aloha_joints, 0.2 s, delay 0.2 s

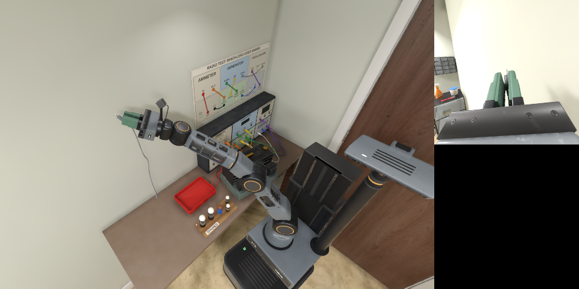R joints 51 28 39 96 17 83, 503 -463 610, 77 -50 40, -59 -80 13, 10. Torso joints 365. Base. Camera 615 190 1039, -45 -58 -68, -80 60 1
[0.892, 0.493, 0.673, 1.675, 0.291, 1.451, 0.11, 0.365, 0.000, 0.000, 0.000]

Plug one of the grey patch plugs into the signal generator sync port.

[0.858, 0.574, 0.450, 1.781, 0.170, 1.355, 0.00, 0.365, 0.000, 0.000, 0.000]
